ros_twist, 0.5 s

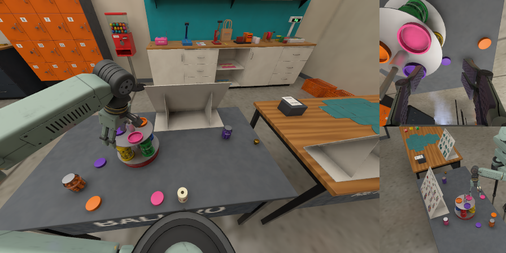R 599 234 1003, 13 37 -92, -95 32 -1, 70. Base. Camera 238 -9 1354, 73 -8 -68, -11 -99 0

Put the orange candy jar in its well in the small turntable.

twist: {linear: {x: -0.077, y: 0.199, z: -0.089}, angular: {x: -0.37, y: 0.09, z: 0.27}}
gripper: {position: 0.070}
cmd_vel: {linear: {x: 0.000, y: 0.000}, angular: {z: 0.000}}
